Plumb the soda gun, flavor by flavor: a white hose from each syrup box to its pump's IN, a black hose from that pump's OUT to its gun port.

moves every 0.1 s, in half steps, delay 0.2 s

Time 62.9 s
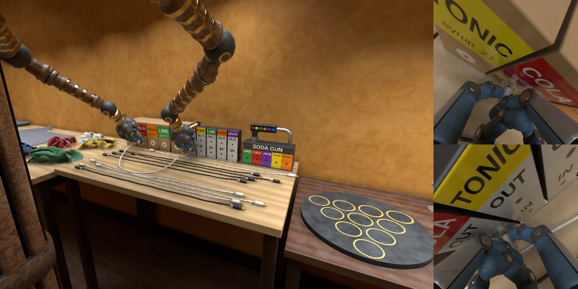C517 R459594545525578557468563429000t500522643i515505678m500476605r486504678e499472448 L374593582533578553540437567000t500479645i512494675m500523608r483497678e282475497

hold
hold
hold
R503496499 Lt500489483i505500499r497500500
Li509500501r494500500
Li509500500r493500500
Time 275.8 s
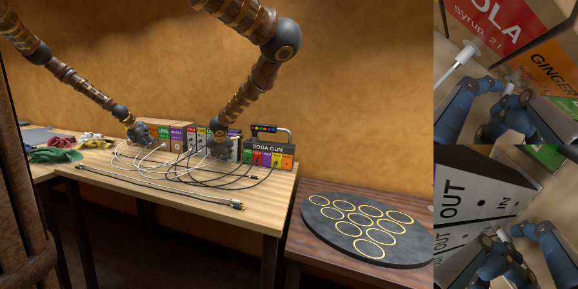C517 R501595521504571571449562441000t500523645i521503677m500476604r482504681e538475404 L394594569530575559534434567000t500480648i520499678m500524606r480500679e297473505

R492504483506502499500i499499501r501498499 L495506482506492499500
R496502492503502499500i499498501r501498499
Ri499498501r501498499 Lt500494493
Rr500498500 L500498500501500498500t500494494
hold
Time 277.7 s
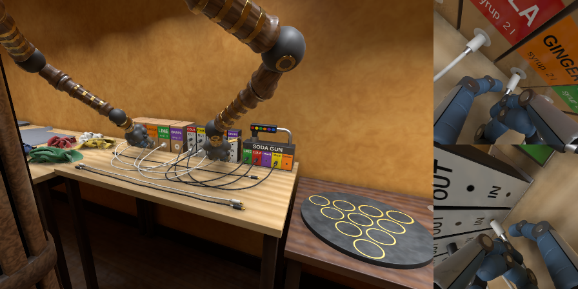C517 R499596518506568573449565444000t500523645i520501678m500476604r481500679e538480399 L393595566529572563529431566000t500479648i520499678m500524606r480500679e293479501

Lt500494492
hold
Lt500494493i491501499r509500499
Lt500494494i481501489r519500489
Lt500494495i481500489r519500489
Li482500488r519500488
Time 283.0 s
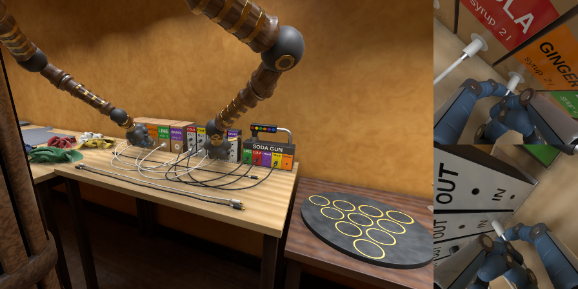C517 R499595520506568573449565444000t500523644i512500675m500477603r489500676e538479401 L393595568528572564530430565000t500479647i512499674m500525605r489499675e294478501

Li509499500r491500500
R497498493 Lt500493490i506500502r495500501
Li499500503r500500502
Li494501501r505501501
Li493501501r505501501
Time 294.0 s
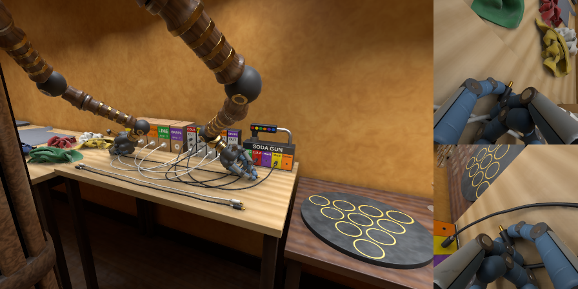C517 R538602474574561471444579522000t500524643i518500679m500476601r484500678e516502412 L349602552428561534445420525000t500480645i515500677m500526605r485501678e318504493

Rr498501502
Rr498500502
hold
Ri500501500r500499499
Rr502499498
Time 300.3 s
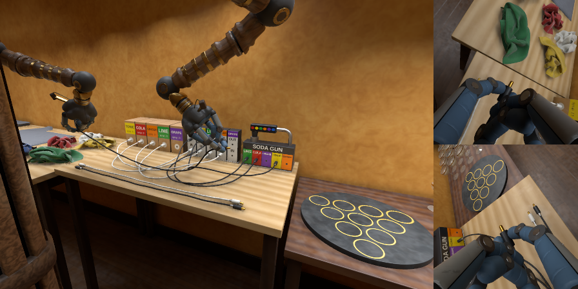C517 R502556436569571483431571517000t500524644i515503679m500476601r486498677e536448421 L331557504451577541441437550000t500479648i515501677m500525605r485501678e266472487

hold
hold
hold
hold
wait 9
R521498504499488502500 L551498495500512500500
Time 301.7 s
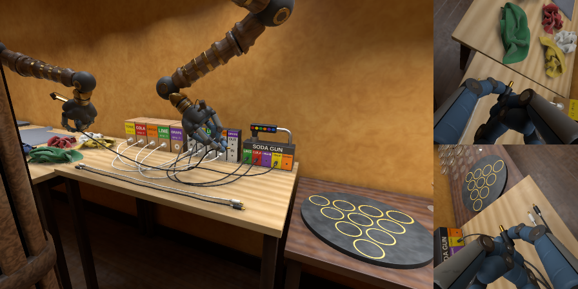C517 R502556436569571483431571517000t500524644i515503679m500476601r486498677e536448421 L331557504451577541441437550000t500479648i515501677m500524606r485501678e266472487

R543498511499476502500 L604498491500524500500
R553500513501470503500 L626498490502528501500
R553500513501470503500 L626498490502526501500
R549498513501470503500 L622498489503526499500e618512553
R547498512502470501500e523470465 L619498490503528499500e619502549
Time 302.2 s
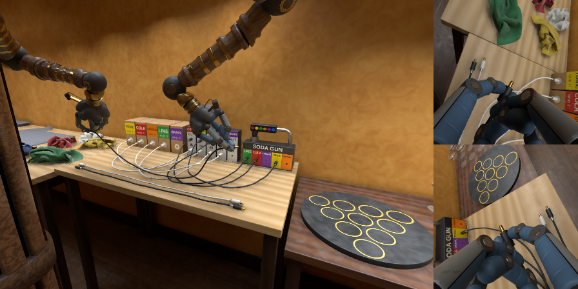C517 R512557440570572496428570502000t500524643i515503679m500477601r486498677e539440417 L356557503459577549451436560000t500479648i515501677m500525606r485501678e288479498

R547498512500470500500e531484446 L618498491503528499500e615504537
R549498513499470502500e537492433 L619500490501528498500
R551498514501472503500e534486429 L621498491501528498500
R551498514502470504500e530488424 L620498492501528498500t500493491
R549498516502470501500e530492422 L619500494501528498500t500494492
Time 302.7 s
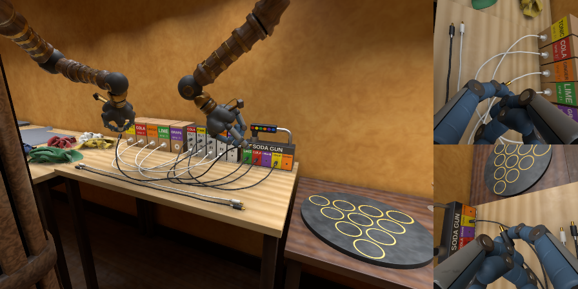C517 R526557445567573515430569482000t500524643i515503679m500477601r486498677e547434403 L389557501473576559468435569000t500479648i507501673m500524606r493500673e319480507

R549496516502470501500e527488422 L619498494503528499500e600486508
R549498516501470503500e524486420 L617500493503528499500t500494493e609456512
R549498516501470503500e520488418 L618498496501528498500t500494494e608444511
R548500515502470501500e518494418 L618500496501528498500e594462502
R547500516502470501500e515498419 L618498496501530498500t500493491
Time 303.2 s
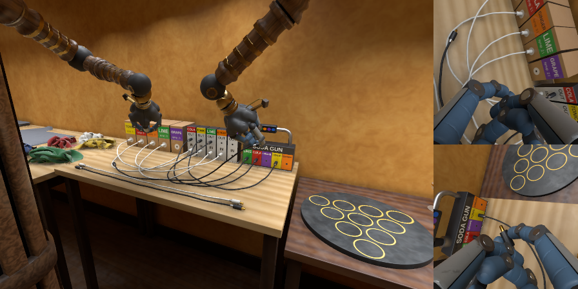C517 R539557451559574532436567463000t500524644i515503679m500476601r486498677e554431381 L423557500488575565487434574000t500480648i507501673m500524606r493500673e349475510

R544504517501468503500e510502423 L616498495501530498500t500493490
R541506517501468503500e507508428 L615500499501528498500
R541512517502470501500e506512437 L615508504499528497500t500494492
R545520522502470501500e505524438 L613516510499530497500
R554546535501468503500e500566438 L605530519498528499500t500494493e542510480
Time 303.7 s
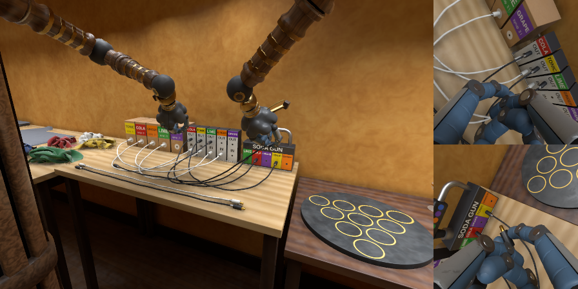C517 R552559456547574547448567446000t500524643i515503679m500476601r486498677e557431362 L457558499505574567507433574000t500479647i507501673m500525606r493500673e372470506

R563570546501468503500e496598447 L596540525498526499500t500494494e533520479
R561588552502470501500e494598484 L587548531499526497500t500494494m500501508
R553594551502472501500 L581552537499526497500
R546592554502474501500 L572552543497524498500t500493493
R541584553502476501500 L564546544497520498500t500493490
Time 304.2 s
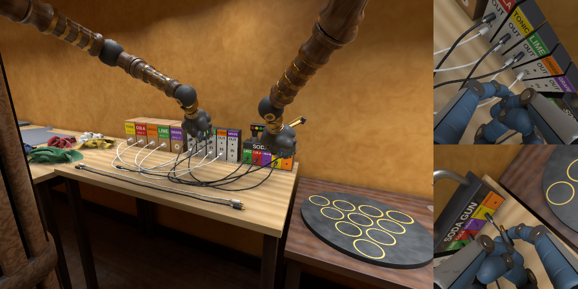C517 R567579469531575558465566434000t500524643i515503679m500477601r486497677e556451356 L485570505520575563525434571000t500480648i507501673m500524606r493500673e384473499

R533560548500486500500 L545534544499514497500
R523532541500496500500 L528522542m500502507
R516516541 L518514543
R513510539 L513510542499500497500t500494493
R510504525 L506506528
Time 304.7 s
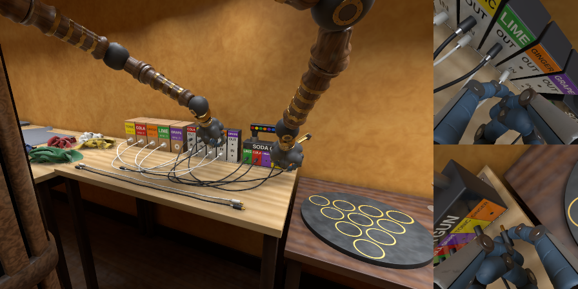C517 R576594482524575562472566430000t500524644i515504679m500476601r486497677e553462369 L498579516526576560532435569000t500479647i507501673m500525606r493500673e389476495

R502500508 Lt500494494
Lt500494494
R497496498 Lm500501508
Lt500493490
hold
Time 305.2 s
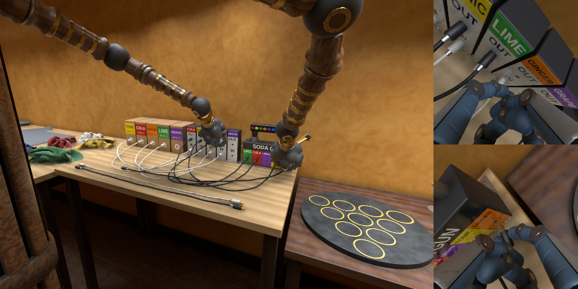C517 R577595485524575561472566430000t500524643i515504679m500476601r486497677e552463372 L499580519527576560531435569000t500480648i507501673m500524606r493500673e389477494

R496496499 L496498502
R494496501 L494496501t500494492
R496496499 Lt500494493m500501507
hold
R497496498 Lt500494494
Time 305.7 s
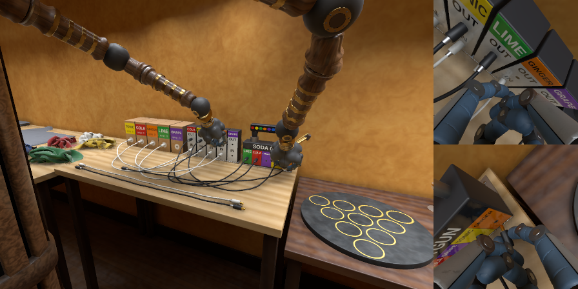C517 R577595485524575561472566430000t500524643i515504679m500477601r487497677e552463372 L499580520527576560531435569000t500479647i507501673m500525605r493500673e389477495

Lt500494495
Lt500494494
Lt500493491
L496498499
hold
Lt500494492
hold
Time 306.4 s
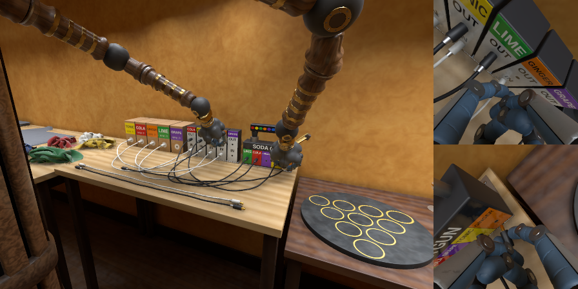C517 R577595485524575561472566430000t500524643i515504679m500477601r487497677e552463372 L499580520527576560531435569000t500479647i507501673m500524606r493500673e389477495

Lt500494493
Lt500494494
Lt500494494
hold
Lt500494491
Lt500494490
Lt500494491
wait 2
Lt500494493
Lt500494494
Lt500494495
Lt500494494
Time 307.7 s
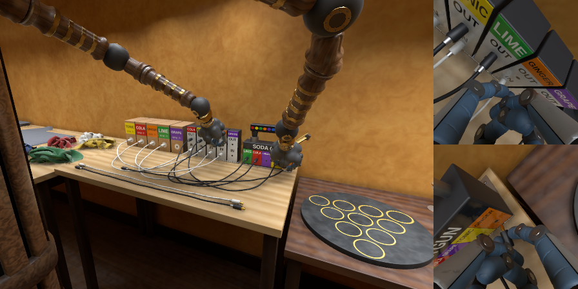C517 R576595485524575561472566430000t500524643i515504679m500477601r487497677e552463372 L499580520527576560531435569000t500479648i507501673m500525605r493500673e389477495

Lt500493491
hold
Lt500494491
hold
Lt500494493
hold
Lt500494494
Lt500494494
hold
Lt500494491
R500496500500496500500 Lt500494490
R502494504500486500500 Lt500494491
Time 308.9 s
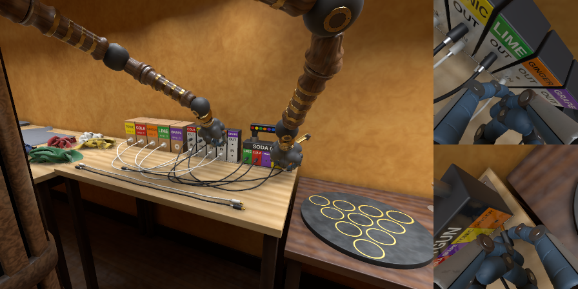C517 R576595485524575561472566430000t500524644i515504679m500476600r487497677e552463372 L499580520527576560531435569000t500479648i507501673m500524606r493500673e389477495

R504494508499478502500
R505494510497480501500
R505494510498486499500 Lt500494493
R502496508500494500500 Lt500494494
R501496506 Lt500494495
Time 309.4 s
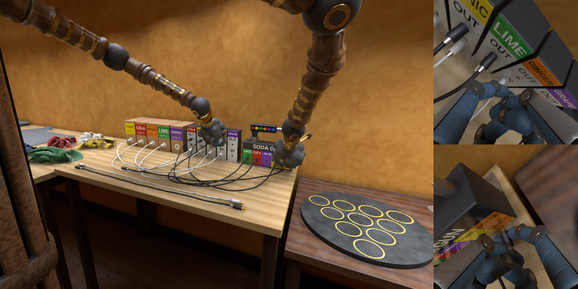C517 R578594488515576563482565426000t500524643i515504679m500476601r487496677e552461375 L499580520527576560531435569000t500479647i507501673m500525605r493500673e389477495

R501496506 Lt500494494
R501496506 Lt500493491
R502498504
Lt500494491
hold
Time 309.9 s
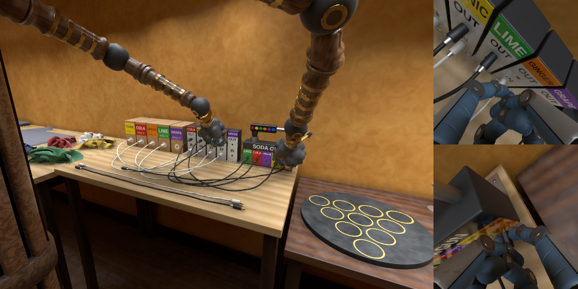C517 R578594489514576564483565426000t500524643i515506679m500476601r487498677e552461377 L499580520527576560531434569000t500479648i507501673m500524606r493500673e389477495

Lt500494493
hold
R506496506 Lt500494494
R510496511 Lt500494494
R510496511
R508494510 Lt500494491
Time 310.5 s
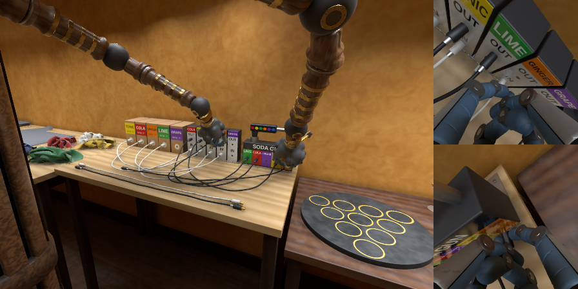C517 R578594490513576564483565426000t500524643i514507678m500476601r486499677e552461378 L499580520527576560531434569000t500479648i507501673m500524606r493500673e389477495

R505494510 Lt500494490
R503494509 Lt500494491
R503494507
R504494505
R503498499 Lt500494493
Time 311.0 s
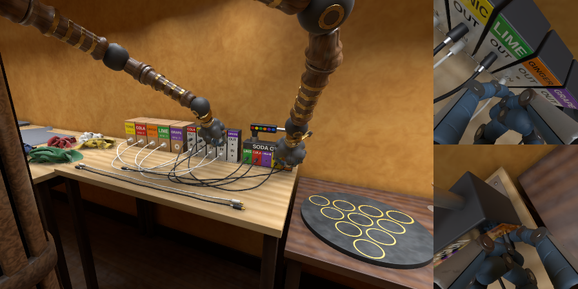C517 R579593491513576563483565426000t500524644i514509678m500476600r486500677e552460379 L499580520527576560531435569000t500479646i507501673m500524605r493500673e389477495

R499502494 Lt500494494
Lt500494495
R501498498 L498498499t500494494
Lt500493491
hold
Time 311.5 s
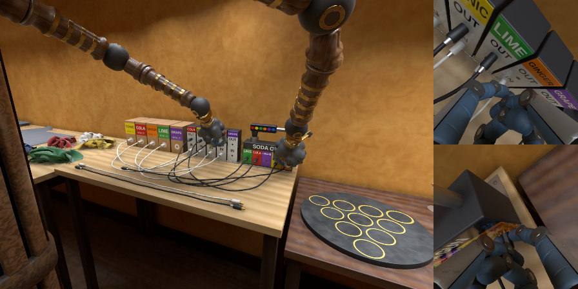C517 R579594490514576564483565426000t500525643i514507678m500476601r486498677e552461378 L499580520527576560531435569000t500479648i507501673m500524606r493500673e389477495

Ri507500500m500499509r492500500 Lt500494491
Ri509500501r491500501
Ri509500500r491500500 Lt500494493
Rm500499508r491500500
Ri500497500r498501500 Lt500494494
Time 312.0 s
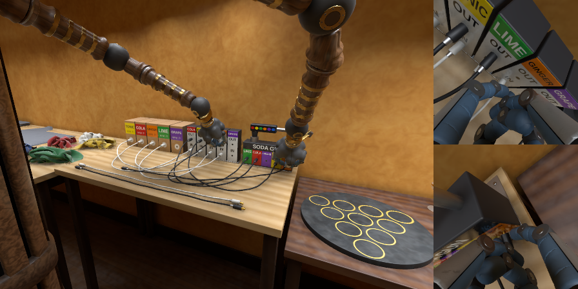C517 R580594490514576564483565426000t500524643i520507678m500476601r479498677e552461378 L499580520527576560531435569000t500479647i507501673m500524605r493500673e389477495

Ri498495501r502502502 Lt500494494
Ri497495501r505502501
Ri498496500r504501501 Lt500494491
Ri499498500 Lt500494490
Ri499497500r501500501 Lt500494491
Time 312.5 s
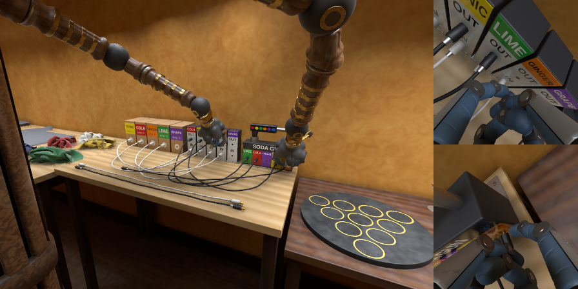C517 R579594490514576564483565426000t500525643i520502679m500476600r479500678e552461378 L499580520527576560531434569000t500479648i507501673m500524606r493500673e389477495

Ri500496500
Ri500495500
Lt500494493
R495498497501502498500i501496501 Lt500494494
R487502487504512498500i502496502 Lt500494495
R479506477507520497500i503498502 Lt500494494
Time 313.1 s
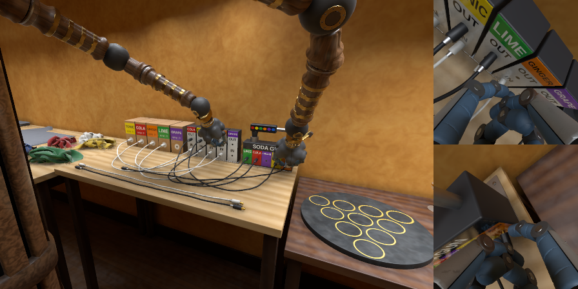C517 R579594490515576564482565426000t500524643i519499679m500476600r480500679e552461377 L499580520527576560531435569000t500479648i507501673m500525605r493500673e389477495

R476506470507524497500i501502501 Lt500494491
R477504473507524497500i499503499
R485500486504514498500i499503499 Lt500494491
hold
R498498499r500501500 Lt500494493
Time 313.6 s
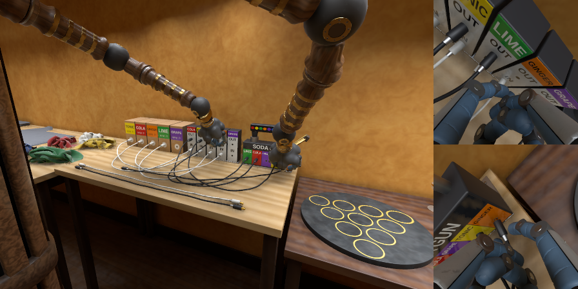C517 R575595484528572563471569434000t500524644i520499679m500476599r480499679e551468367 L499580520527576560531434569000t500479646i507501673m500524605r493500673e389477495

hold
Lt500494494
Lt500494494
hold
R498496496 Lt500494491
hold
